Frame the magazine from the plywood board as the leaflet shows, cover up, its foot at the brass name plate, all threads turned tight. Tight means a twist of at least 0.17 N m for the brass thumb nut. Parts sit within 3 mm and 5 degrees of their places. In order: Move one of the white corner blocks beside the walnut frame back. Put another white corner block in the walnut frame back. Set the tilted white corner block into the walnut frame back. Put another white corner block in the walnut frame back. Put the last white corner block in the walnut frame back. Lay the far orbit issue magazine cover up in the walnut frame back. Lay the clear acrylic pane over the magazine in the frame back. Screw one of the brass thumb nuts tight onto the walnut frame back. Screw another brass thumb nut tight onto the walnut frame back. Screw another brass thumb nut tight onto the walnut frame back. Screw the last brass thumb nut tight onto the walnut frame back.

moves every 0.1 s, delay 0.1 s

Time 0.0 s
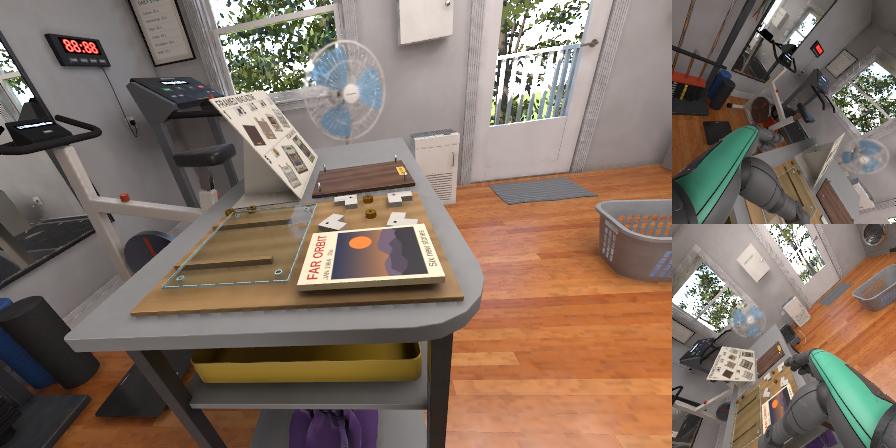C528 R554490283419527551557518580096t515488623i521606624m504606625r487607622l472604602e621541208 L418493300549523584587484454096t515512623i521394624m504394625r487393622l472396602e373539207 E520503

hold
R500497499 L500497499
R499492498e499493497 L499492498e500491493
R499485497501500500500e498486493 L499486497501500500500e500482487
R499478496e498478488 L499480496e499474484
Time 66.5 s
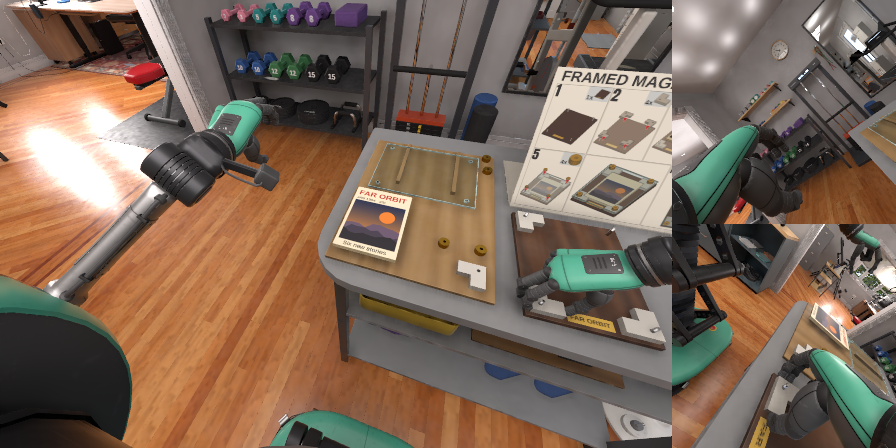C549 R589620302501600500405500531051t514512625i524578626m507578625r490543556l478542550e613577215 L464574368509574566479566428057t515489624i524417625m506417626r490460566l478461560e397585263 E519542

Rt500496500i500505500m500506501r500499504l500498503
Rt500498500m500507501l500499503
Ri500502500r500498506l501498506
Rr500500504l501499503
Rt501501500m500500499r500501503
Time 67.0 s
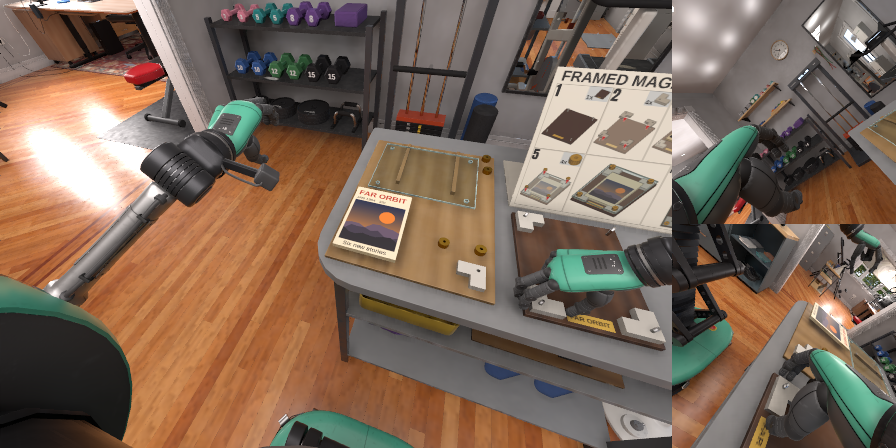C549 R589620302501600500405501531059t514510625i524583626m507584626r490541560l478540554e613577215 L464574368509574566479566428057t515489624i524417625m506417626r490460566l478461560e397585263 E519542

Rm500498500r500500502l500500502
Rm500498500
R500499500t501502500r500499501
R500496500r500499501l500500502
R500491500r500499501
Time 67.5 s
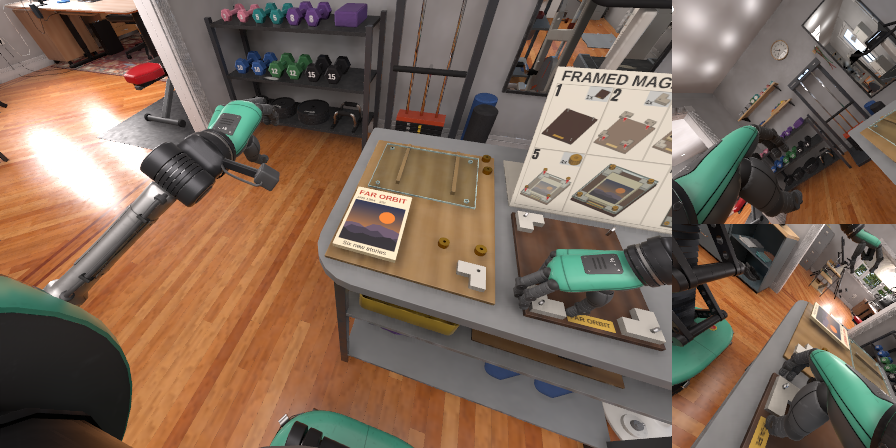C549 R589620302501600500405501531058t515510625i524583626m507583626r490541564l478539558e613577215 L464574368509574566479566428057t515489624i524417625m506417626r490460566l478461560e397585263 E519542

R499483500500502500500t499500500r500499501
R497473501500504500500t500499500r500500501
R495472503500508500500l501500500
R493481505500514500500
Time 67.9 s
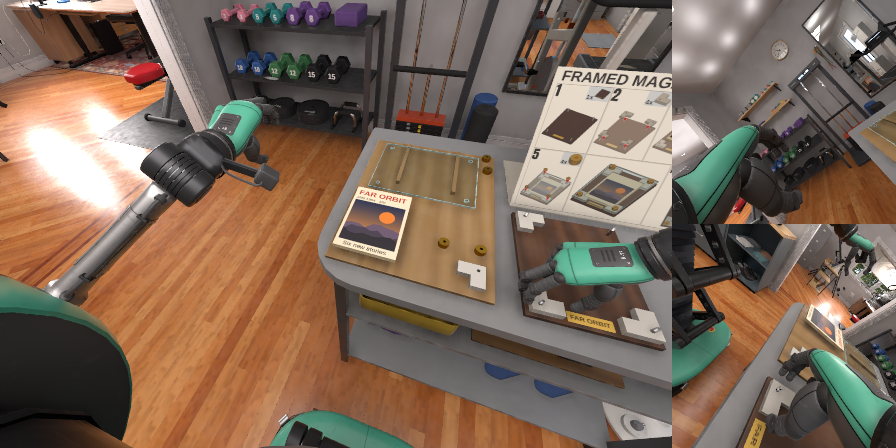C549 R588613302501600500406501534057t515511625i524583626m507583626r490540566l478539559e614575215 L464574368509574566479566428057t515489624i524417625m506417626r490460566l478461560e397585263 E519542

R491491506500518501500
R490496507500519501500e502497492
R490497507500519500500e502498493
R490499507500519500500
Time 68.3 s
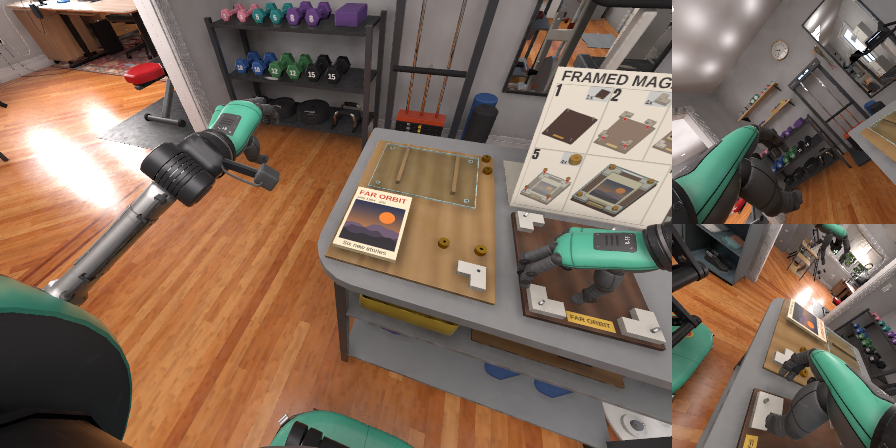C549 R585608305500600500416500554057t515511625i524583626m507583626r490540566l479539559e615574213 L464574368509574566479566428057t515489624i524417625m506417626r490460566l478461560e397585263 E519542

R489500507501520500500
R489499507501520500500
R490500506501519500500
R490500507501519500500
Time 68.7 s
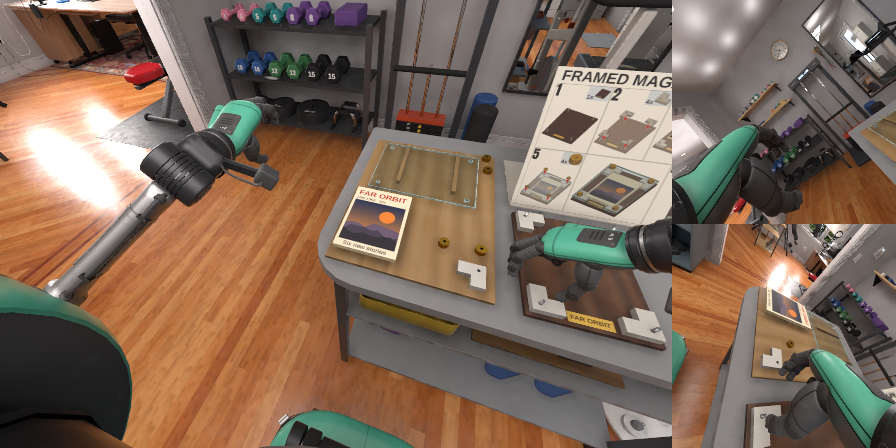C549 R581608308501600500434501575057t515511625i524583626m507583626r490540566l479539559e615574211 L464573368509574566479566428057t515489624i524417625m506417626r490460566l478461560e397585263 E519542

R490500507500519500500
R490500507500519500500
R490500507500519500500
R489500506500519500500
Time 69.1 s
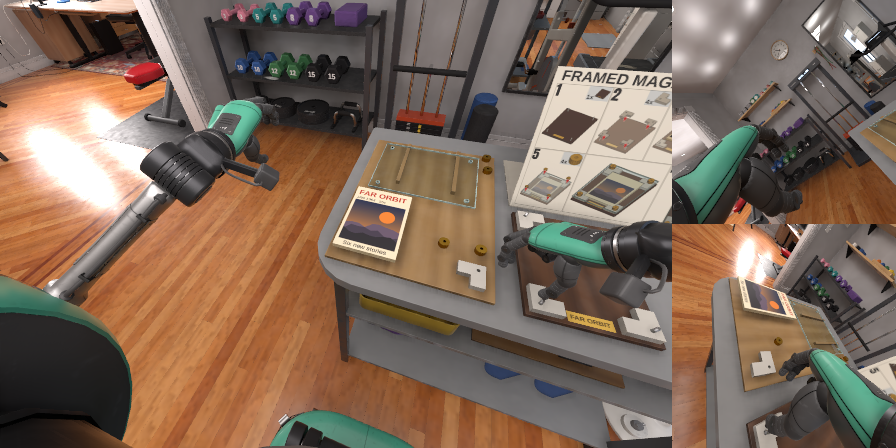C549 R577608311501600500457500590057t515511625i524583626m507583626r490540566l479539559e613576211 L464573368509574566479566428057t515489624i524417625m506417626r490460566l478461560e397585263 E519542

R490500507500519500500
R490500507500519500500
R490500507500519500500
R489499507500519499500
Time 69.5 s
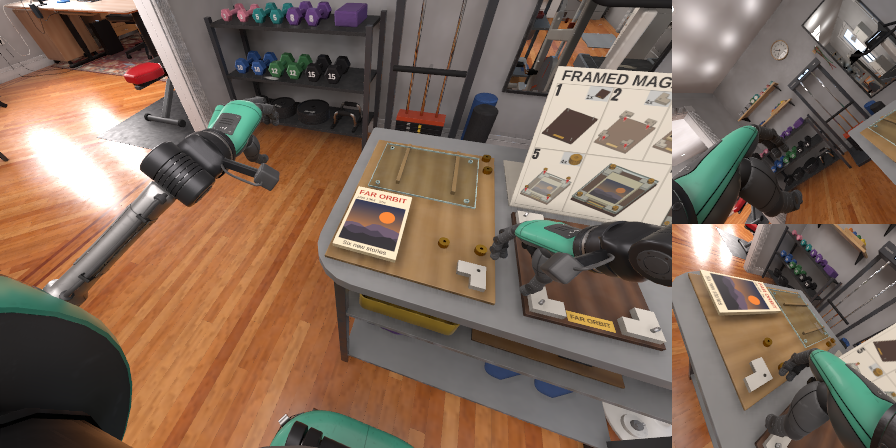C549 R573608313500600499483501599057t515511625i524583626m507583626r490540566l479539559e610581215 L464573368509574566479566428057t515489624i524417625m506417626r490460566l478461560e397585263 E519542

R489500506500519499500
R490500507500519500500
R490501506501519500500
R491502506501518499500
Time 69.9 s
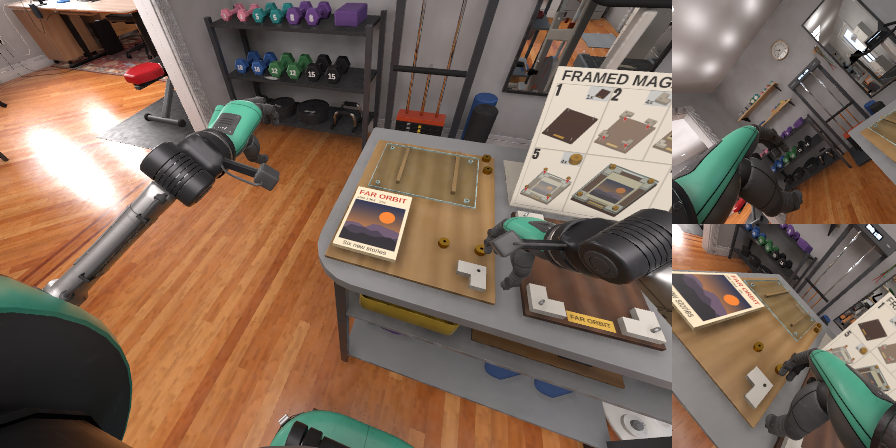C549 R568608316500600500511500599057t515511625i524583626m507583626r490540566l479539559e604586220 L464573368509574566479566428057t515489624i524417625m506417626r490460566l478461560e397585263 E519542

R492505505500515499500
R494509504500510500500
R497509502500505500500
R499505500
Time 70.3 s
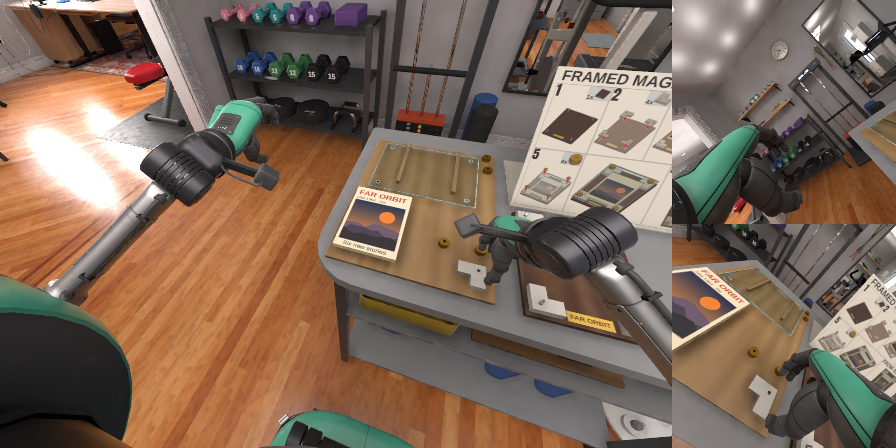C549 R565610318500600500532500595057t515511625i524583626m507583626r490540566l479539559e599590225 L464573368509574566479566428057t515489624i524417625m506417626r490460566l478461560e397585263 E519542

hold
R500500500500500500500
hold
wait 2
R499509499500501500500
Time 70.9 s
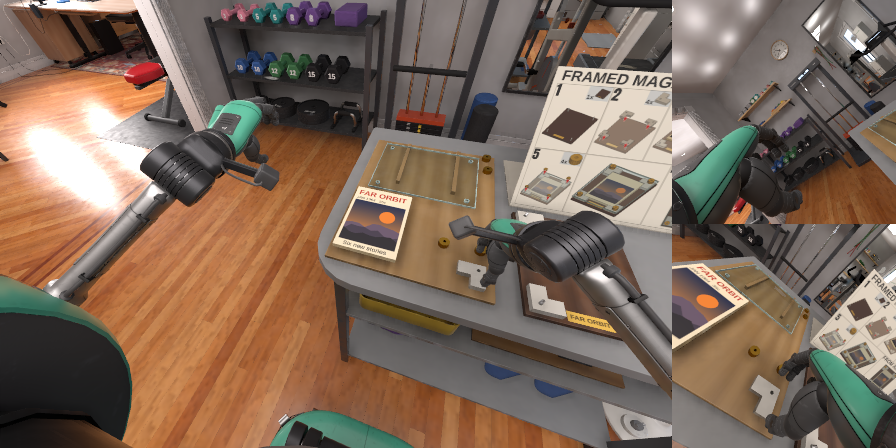C549 R565611319500600500533500594057t515511625i524583626m507583626r490540566l479539559e598591225 L464573368509574566479566428057t515489624i524417625m506417626r490460566l478461560e397585263 E519542

R498518499
R498521499500501500500
R499517499
R500512500
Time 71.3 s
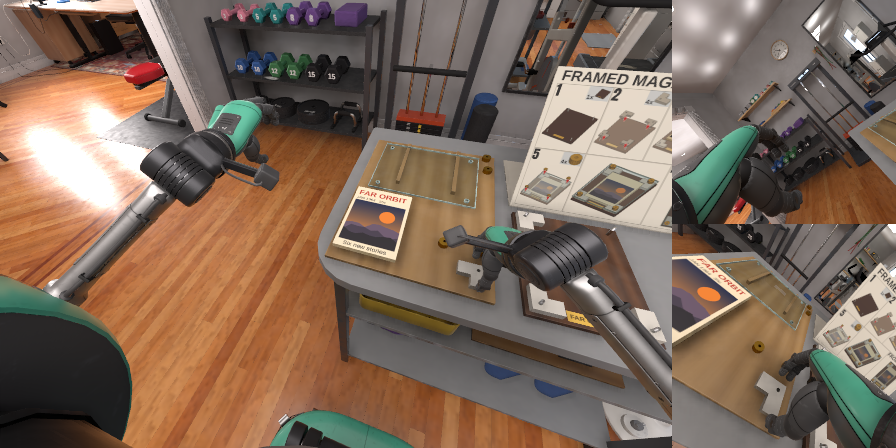C549 R564617318500600500534500594057t515511625i524583626m507583626r490540566l479539559e597592223 L464573368509574566479566428057t515489624i524417625m506417626r490460566l478461560e397585263 E519542

R500509500
R500505500
hold
hold
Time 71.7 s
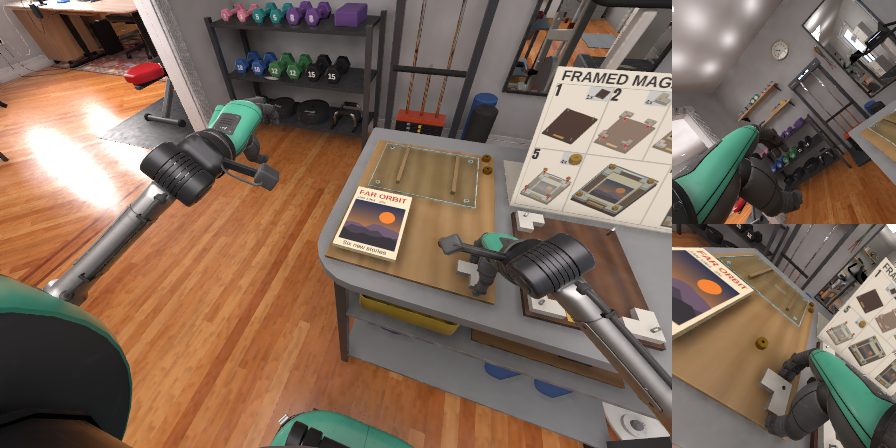C549 R564620319500600500535499594057t515511624i524583626m507582625r490540566l479539559e596593222 L464573368509574566479567428057t515489624i524417625m506417626r490460566l478461560e397585263 E519542

R500501499t500503500i500498500m500497500
R500500499t500505500i500495500m500495500
hold
Rt500505500i500495500m500495500
Rt500499500i500495500m500499500
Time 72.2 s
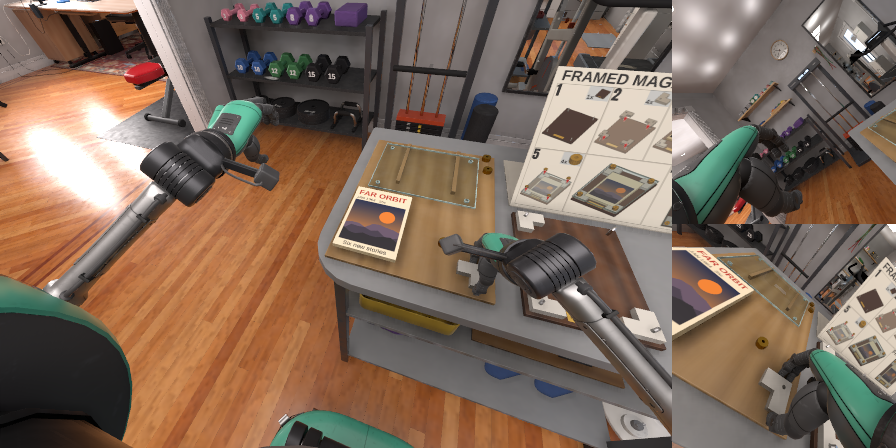C549 R564620318500600500535500594051t515514625i524579626m507579625r490540566l479539559e596593222 L464573368509574566479566428057t515489624i524417625m506417626r490460566l478461560e397585263 E519542

R500500500i500494500
Rt500505499i499498499m500497499
R500497500t501516498i499495499m500493498r500500498l500500498
R501483500t501523496i499492498m499490497r500500497
